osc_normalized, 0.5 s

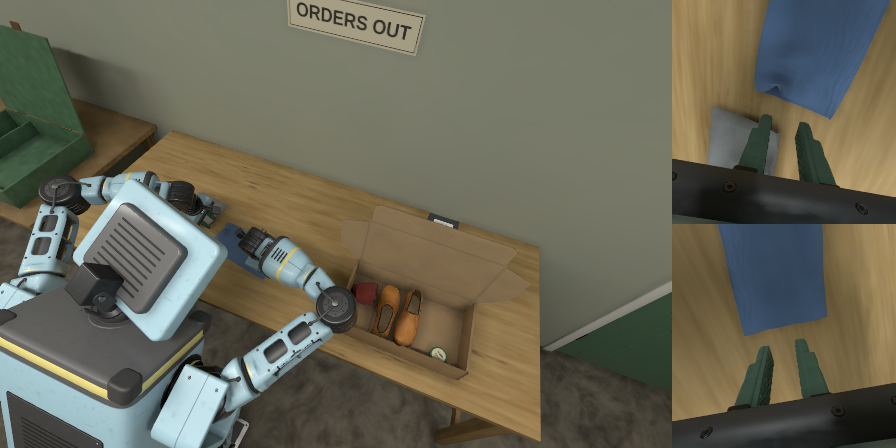R 511 -135 98, 29 8 -95, 95 -9 28, 24. L 571 132 104, 28 -2 -96, -96 8 -28, 26. Base. Camera 37 -506 1071, 58 17 -79, 36 -93 6

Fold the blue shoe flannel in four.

[0.005, 0.000, 0.027, -0.005, 0.030, 0.001, 0.56, -0.005, 0.011, 0.032, -0.004, 0.035, -0.013, 0.53, 0.000, 0.000, 0.000]
